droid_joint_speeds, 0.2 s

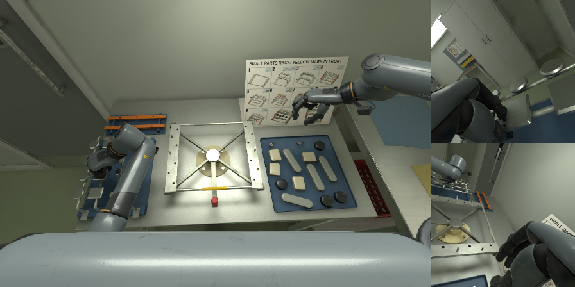R joints 58 86 -79 97 142 -43 -57, 520 -299 230, -14 22 -97, 58 81 10, 22, tips 17 27 124, 25 66 125, 6 66 124, -13 40 67. L joints -1 12 -10 85 -34 -108 116, 395 420 79, -10 23 -97, 37 -89 -25, 0, tips 16 -37 124, 24 -54 125, 6 -44 75, -13 -40 67. Torso joints 869. Base. Head 0 60. Camera 117 0 753, 50 0 -87, 0 -100 0

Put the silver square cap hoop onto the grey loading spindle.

[-0.01, 0.01, 0.00, 0.00, 0.01, 0.00, -0.01, 0.77, 0.000, 0.000, 0.000, 0.000, 0.000, 0.000, 0.000, 0.000, 0.000, 0.000, 0.000, 0.000, -0.02, 0.01, 0.02, 0.19, -0.04, -0.13, -0.12, 1.00, 0.007, -0.049, -0.019, -0.003, 0.046, -0.022, 0.000, 0.000, -0.011, 0.000, 0.000, -0.007, 0.000, 0.000, 0.000, 0.00, 0.00, 0.00]
